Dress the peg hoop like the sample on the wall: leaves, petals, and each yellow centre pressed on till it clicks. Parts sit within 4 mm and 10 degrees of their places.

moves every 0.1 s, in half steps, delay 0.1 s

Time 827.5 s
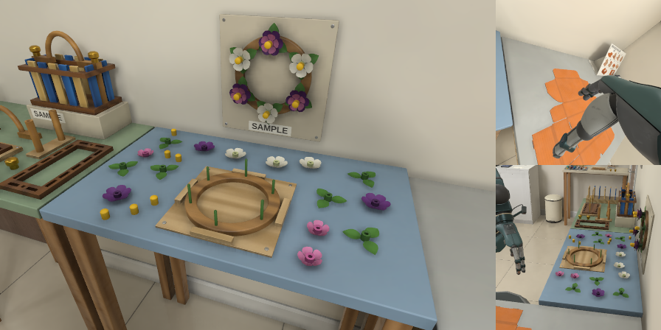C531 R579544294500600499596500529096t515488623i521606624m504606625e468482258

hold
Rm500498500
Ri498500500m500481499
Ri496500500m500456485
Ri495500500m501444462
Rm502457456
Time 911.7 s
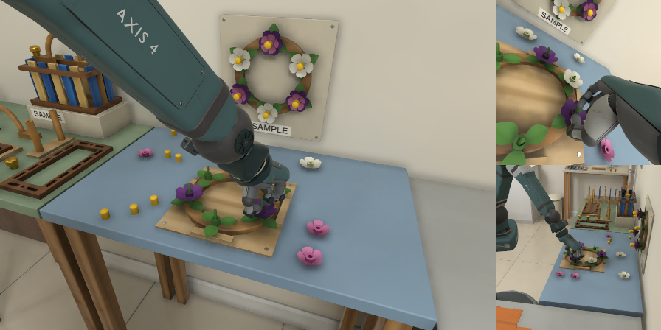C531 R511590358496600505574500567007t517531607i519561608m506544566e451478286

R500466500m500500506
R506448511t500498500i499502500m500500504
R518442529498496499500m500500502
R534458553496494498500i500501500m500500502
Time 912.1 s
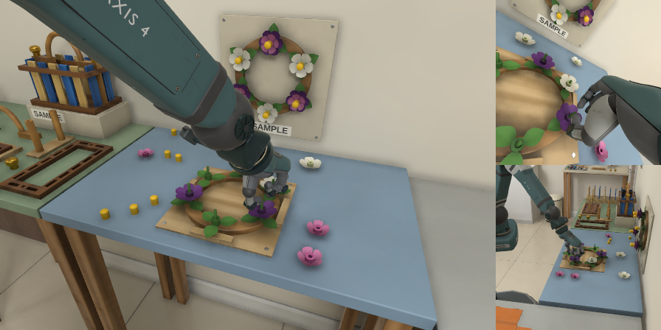C531 R511584359496600506574499567007t517531606i518563608m506544573e449477283

R548482576498492499500
R556504588499492497500
R557518591499492497500
R556524590499492497500
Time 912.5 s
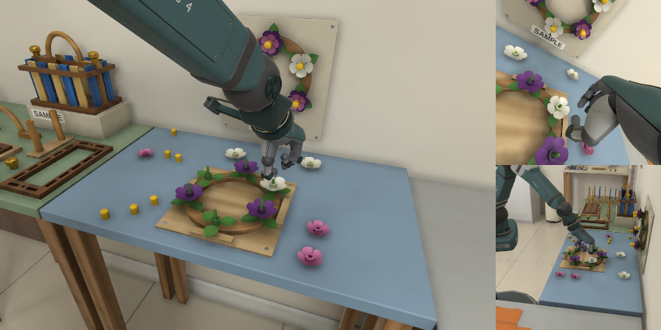C531 R520579373496600503570500571009t517529606i518564608m506544574e455481291

R556530590499492497500
R554532588500492496500
R554534588500492496500
R553534585500494496500
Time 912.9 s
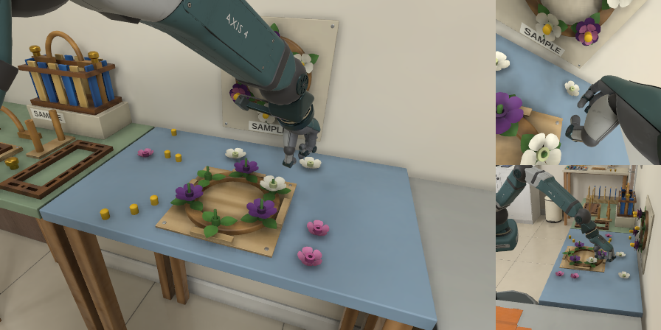C531 R532585392498600501566501575009t517529606i518564608m506544574e466494306

R550534582499494497500
R542530565
R528524546501498498500
R515514526
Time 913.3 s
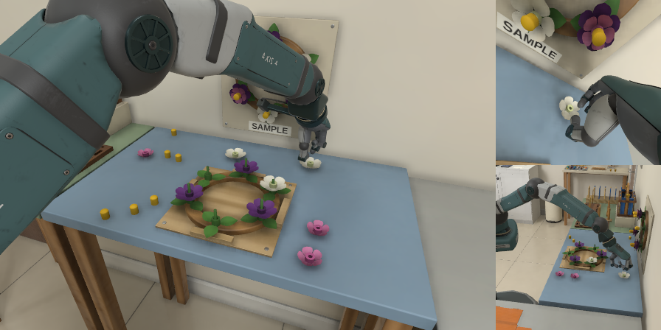C531 R542591408499600499563501578009t517529606i518564608m506544574e475511318

R506506511
hold
hold
hold
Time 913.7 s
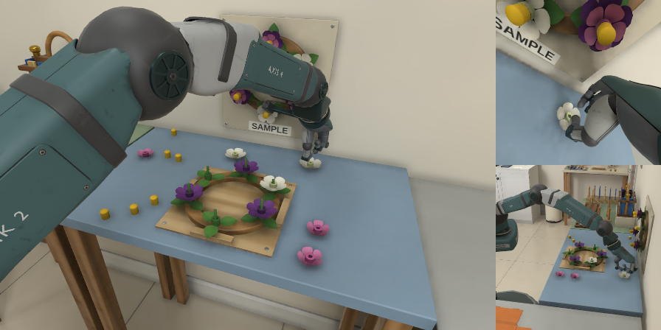C531 R545593412500600500563501578009t517529606i518564608m506544574e476516321

R498512499
R498522499
R498526499
R500522500
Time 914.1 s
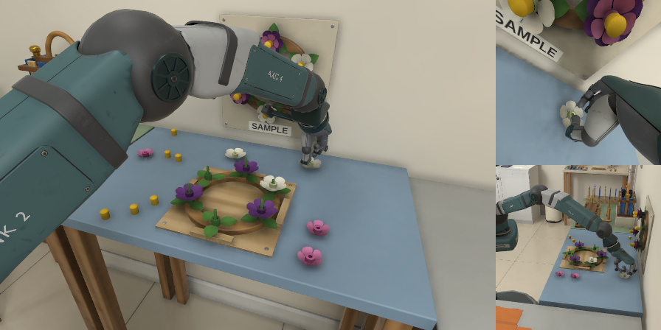C531 R544596412500600500563500578009t517529606i518564608m506544574e477517321

R500512500
hold
hold
Rt501505500i501495500
hold
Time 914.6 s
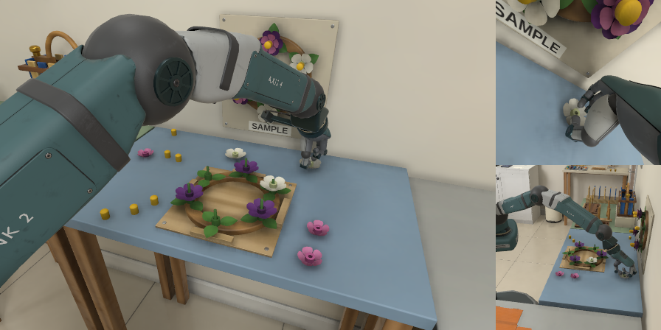C531 R544598412500600500563500578009t517529606i518564608m506544574e477518321

R500502500i500495500
Ri500495500
Rt500498499i500499499
Rt500500498i501497498m500500498
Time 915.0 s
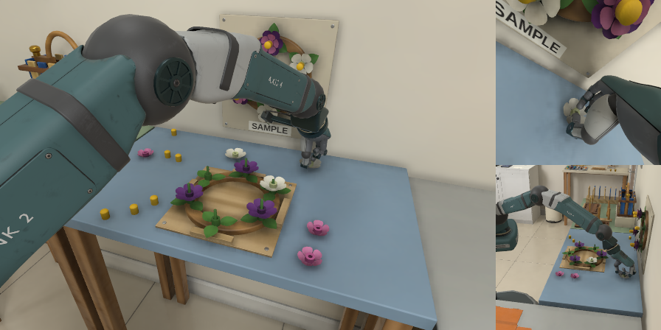C531 R544599412500600500563500578003t518533607i518559608m506544574e477518322

Rt500502498m500500497
Rt500504499i500497499m500500497
Rm500500497
Rm500500497
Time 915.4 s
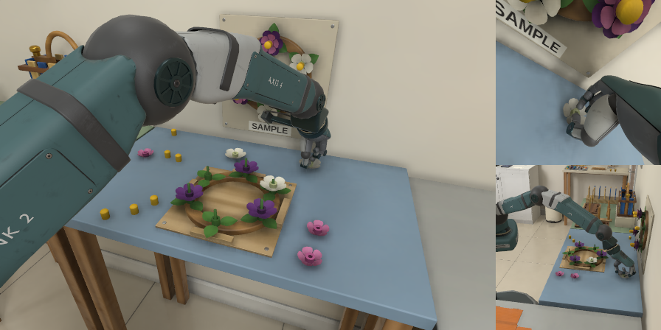C531 R544599412500600500563500578003t518533606i519559608m506544572e477518322

Rm500500497
R494496498m500500497
R485490494500498500500
R462480486501496498500m500500497
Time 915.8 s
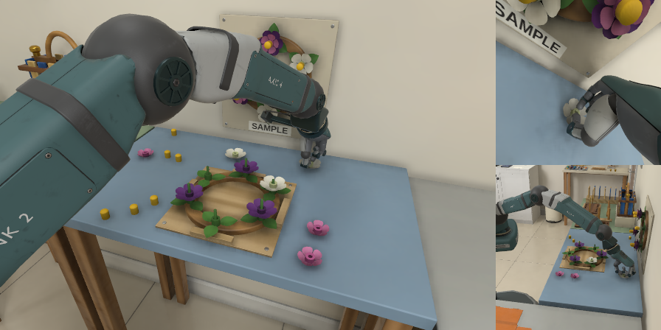C531 R544598412500600500563500578003t518533607i518559608m507544568e477517321

R433472479500494500500
R412462472500492500500
R404454471500490500500
R403448468500490500500
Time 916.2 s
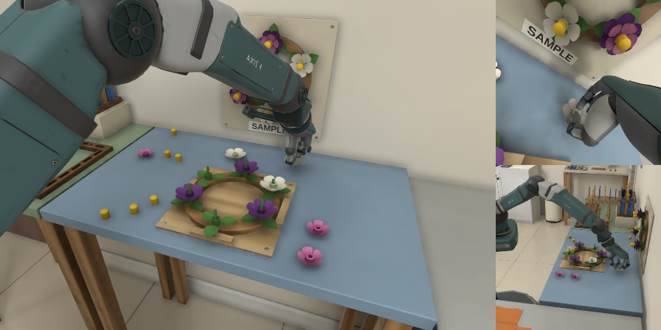C531 R532593407500600500559499581003t518533607i518559608m507544565e470505317

R404444471497490501500
R402448470497488501500
R399460471497488501500
R398480468499488502500
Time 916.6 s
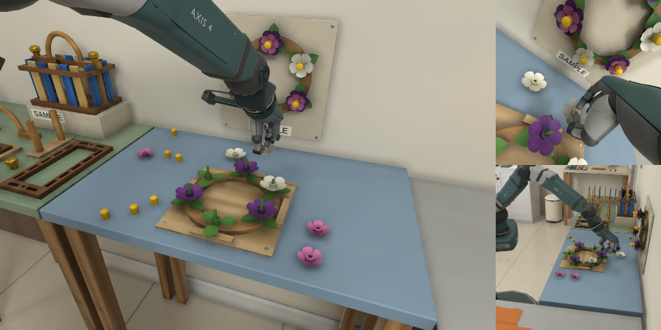C531 R512582401501600500553499585003t518533607i518559608m507544565e458490307

R399500471499488502500
R417514476499488502500
R442518484497492501500
R466514492499496502500
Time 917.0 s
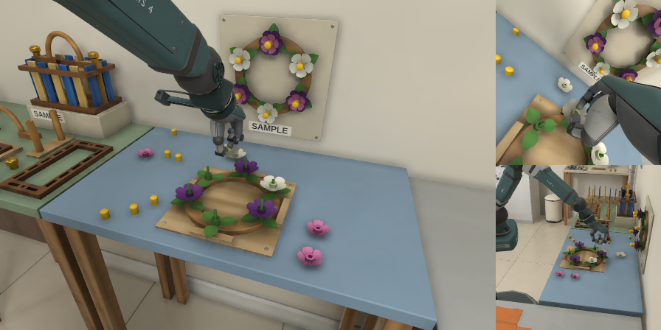C531 R492581394501600501545499589003t518533607i518559608m507544565e448483299

R484508498500498500500
hold
hold
hold
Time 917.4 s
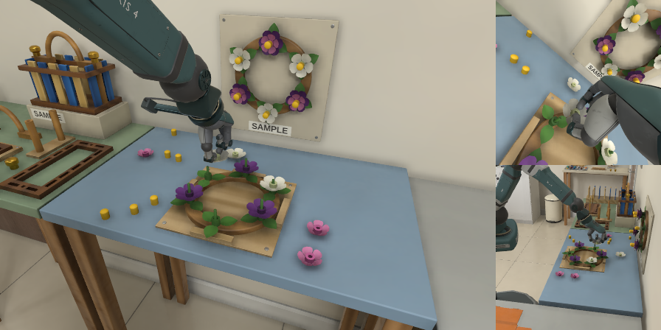C531 R488583393500600500543500590003t518533607i518559608m507544565e447482298

R484502496500498500500
R470504488500496500500
R472510488t500502498m500501500
R485518494
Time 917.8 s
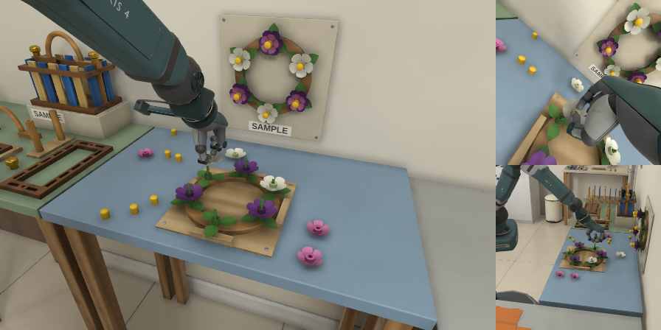C531 R484583391500600501541499591003t518533607i518559608m507544565e446481297

R496522500499500502500
R498522499501504503500
R501518498505514509500
R503512499506524516500
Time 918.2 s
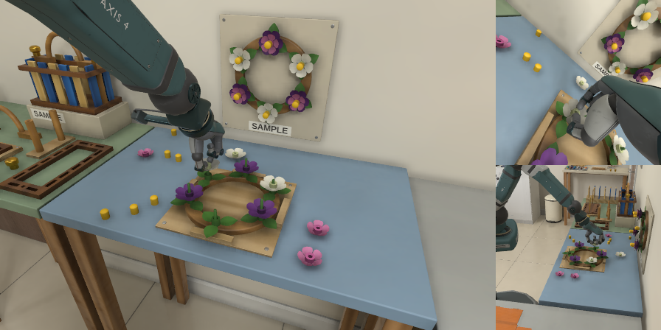C531 R483588391499600501543500590004t518533606i518559608m507545565e446482299

R503508499509528519500
R501506498512528518500
R501508498511526515500
R501508498510520513500
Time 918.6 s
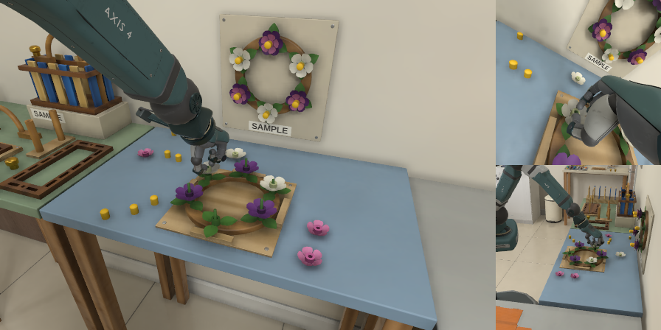C531 R483589391487599510560500580003t518533606i518559608m507545565e447482299

hold
R501502498
R500500500500500500500
R502500501
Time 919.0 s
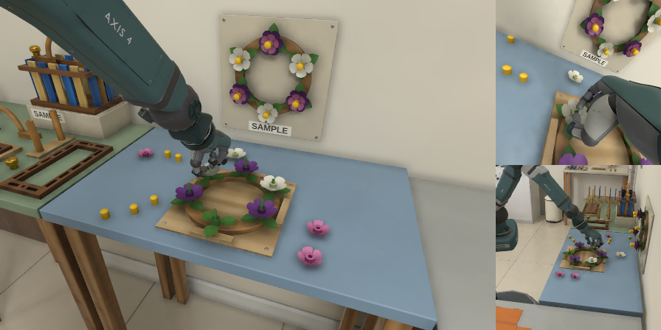C531 R483590391484598514566500575003t518533606i518559608m507545565e447482299

Rt500501499i501498499m500500501
Ri500499500m500500501
Rt500499500i500501500m500500499
R500500500t500497500i499503500m500500499
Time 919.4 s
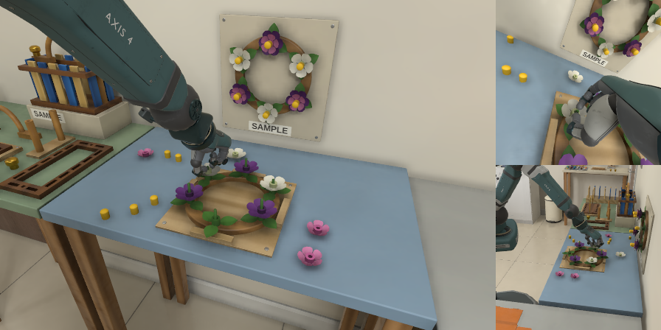C531 R483590391484598514566500575004t518533606i518559608m507545566e447482299

Rt500497501
Rt500499500i500503500m500499503
R500498500m500499505
R500482500m500500506
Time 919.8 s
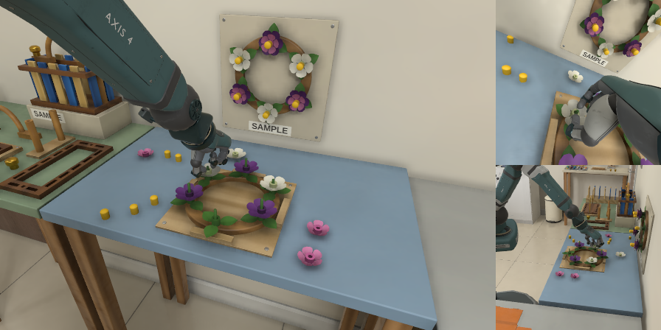C531 R483590391484598514566500575007t518531606i518562608m507544566e447482299

R502468505502502501500t500499500i500502500m500500506
R514474528503506503500
R529490555506510507500
R542510580510514508500m500500501
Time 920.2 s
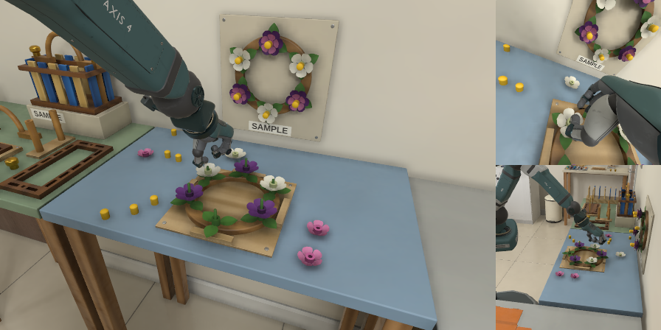C531 R485586395482597516568500574009t518530606i518564608m507544573e447482298

R548522594511518511500
R548530594512520512500
R546532586513518510500
R536526565511512505500
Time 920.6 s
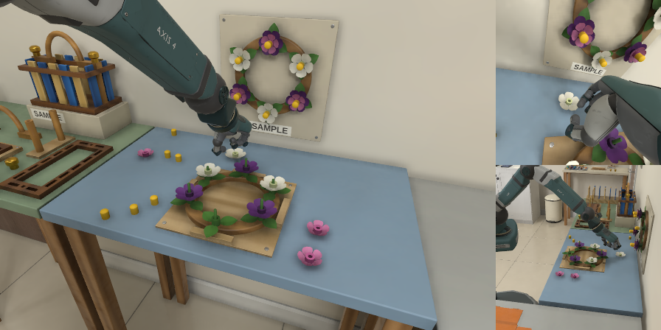C531 R494590414478594525577501564009t518530606i518564608m507544574e453492312

R525518543506506502500
R513508521
hold
R500500500
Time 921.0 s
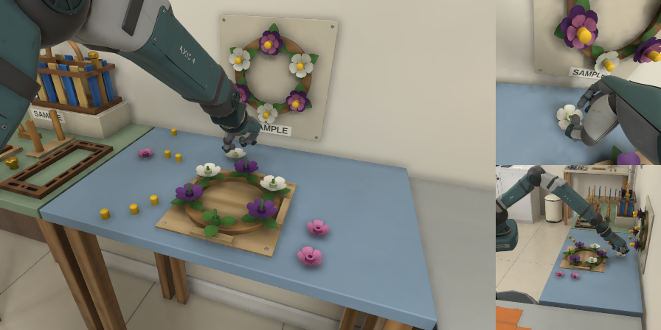C531 R498593423477593529579501561009t518530606i518564608m507544574e457500319

hold
R500502500
R497512503
R495520507500498500500
R494524508
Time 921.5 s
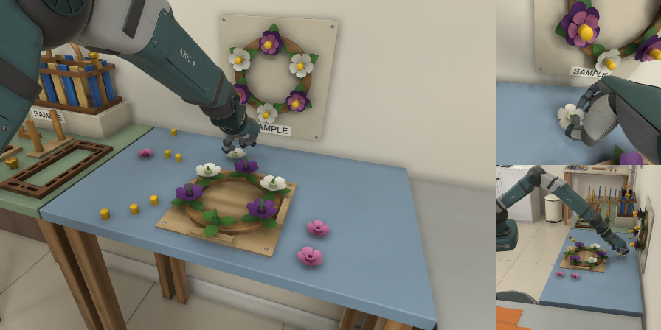C531 R498595423477593529579500562009t518530606i518564608m507544574e457500319

R493522506
R497514503
hold
hold
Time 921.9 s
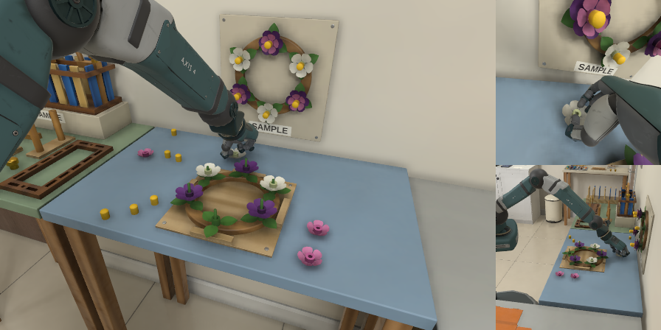C531 R497598424477593529578500562009t518530606i518564608m507544574e457502321

Rt500505500i500495500
hold
Ri501495500
Ri501495500
Rt500498500i500498499
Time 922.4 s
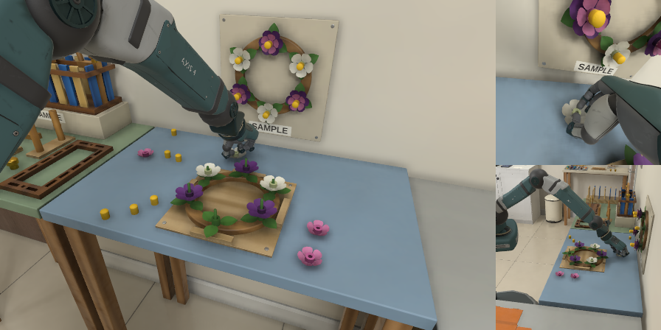C531 R497599424477593529578500562003t518534606i518560608m507544574e457503322

Rt500500498i500497497m500500498
Rt500502498m500500497
Rt500504498i500497499m500500497
Rm500500497
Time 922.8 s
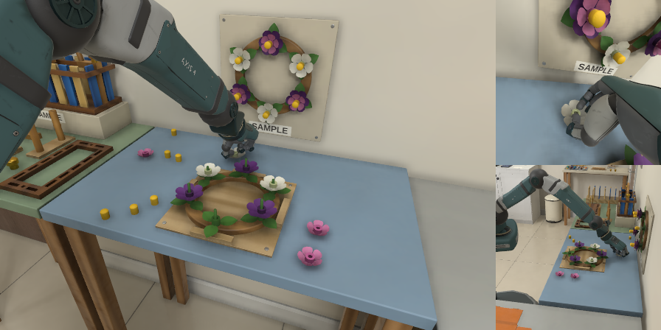C531 R497599424477593529578500562004t518533606i518559607m507544572e457503322

Rm500500497
Rm500500497
R498498499i501496498m500500497
R496488490
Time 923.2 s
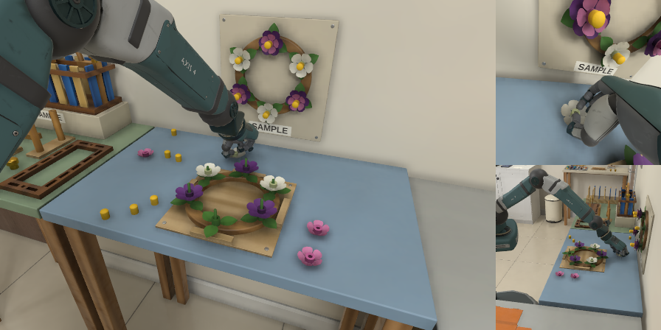C531 R497599424477593529578500562003t518533606i518559608m507544568e457502322

R492476477m500500497
R486460451
R482450428500502500500
R483448411500504500500
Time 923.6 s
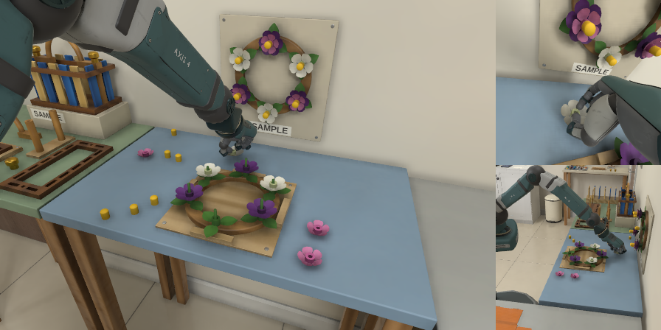C531 R495594419477593529579500562003t518533606i518559608m507544565e456497317

R486452403500506500500
R494462400499508502500
R502470397497510501500
R510480394497512501500
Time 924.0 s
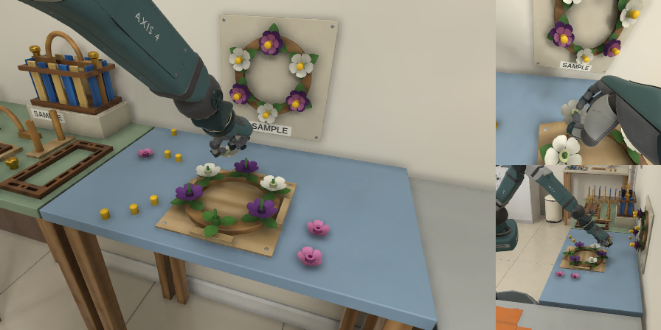C531 R493584399478593531581499558003t518533606i518559608m507544565e450484301

R513488391498512499500
R511494390498514499500
R511500390500516500500
R509506395499516502500
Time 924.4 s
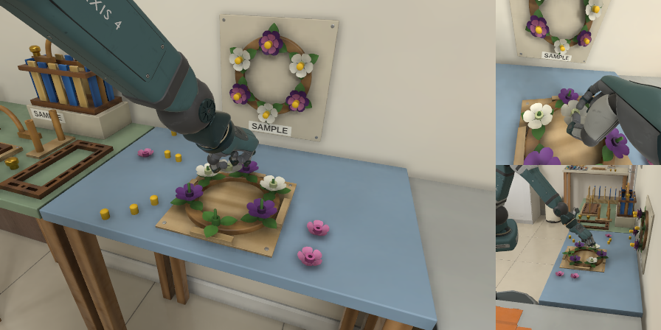C531 R495581377481593533586499551003t518533606i518559608m507544565e445477286

R505508405497514501500
R504508428498510499500
R503508451498506499500
R504506476
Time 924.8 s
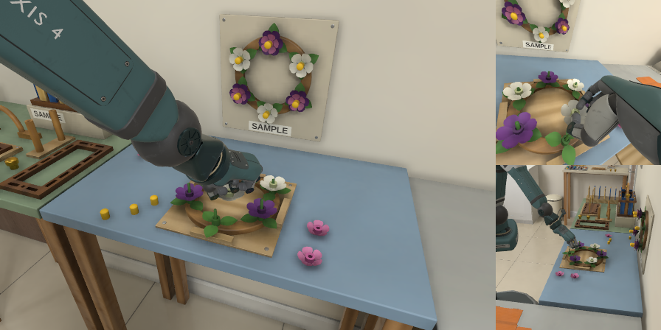C531 R496582358484592535591499542003t518533606i518559608m507544565e440474275

hold
hold
hold
hold
R483500499500498500500
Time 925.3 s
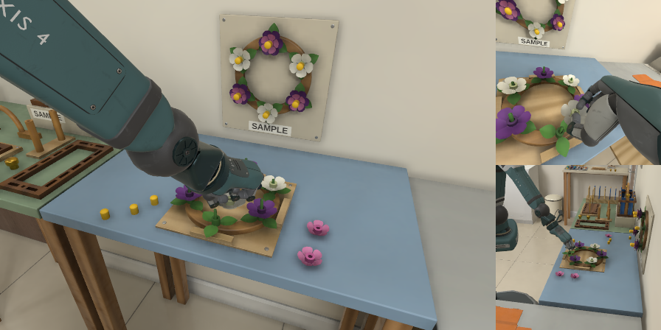C531 R496583355485593534591500541003t518533606i518559608m507544565e439473274

R466502499500494500500
R465508501500494500500m500501500
R476516501500496500500t500502499i500497499
R488520502m500500501
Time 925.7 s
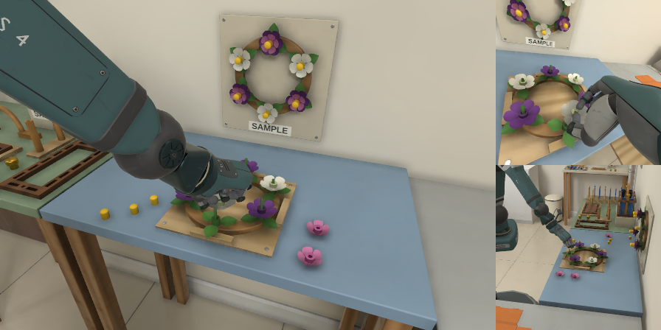C531 R491583355484593534590500544003t518533606i518559608m507544565e438473273

R495520502498498499500
R497520501493492497500
R499518502487486495500
R501516503486482492500t501503499m500500501
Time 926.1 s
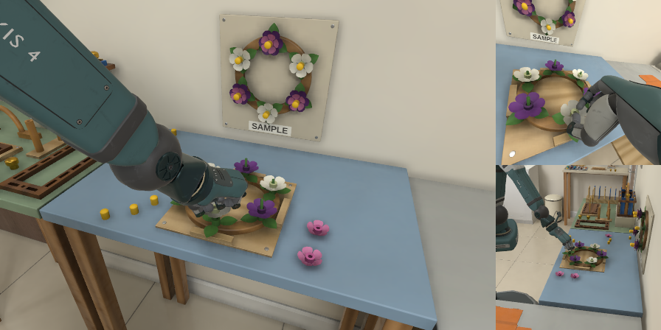C531 R490588355484593531588500547003t518533606i518559608m507544565e439474275

R501512503488484493500
R499506502t501502499m500500502
hold
hold
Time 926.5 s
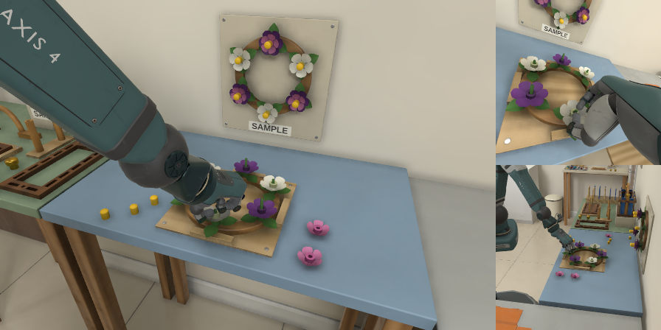C531 R490590355485596522583500555003t518533606i518558608m507544566e441474277

hold
Rt500501499i500499499
Rt499500500i500500501
Rt500498500i500502500
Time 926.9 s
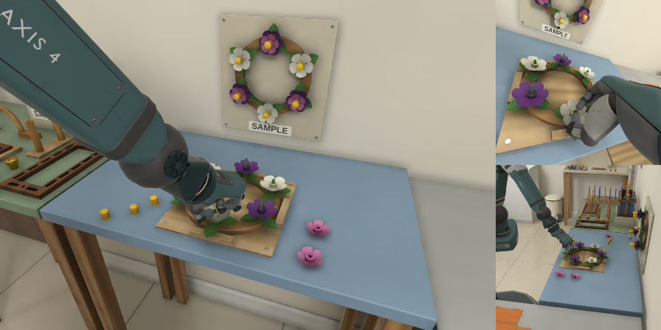C531 R490590355485596522583500555003t518533606i518558608m507544567e441474277

Rt500496501i500503500
Rt500498500i499504499m500500501
Rm500500504
R500492500m500500505
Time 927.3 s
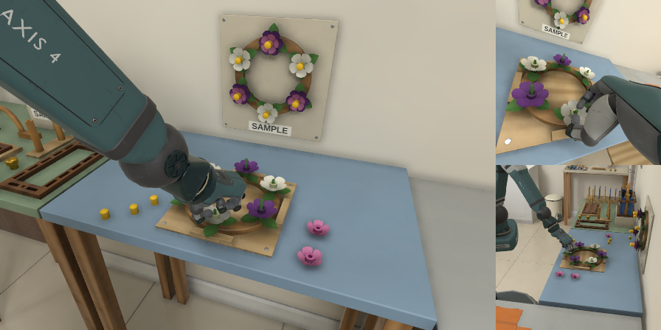C531 R490590355485596522583500555007t518530607i518561608m507544568e441474278

R500478500m500500505
R511468500499500497500t500499500i500501500m499500502
R530470500497500497500m499500502
R556476500493500495500
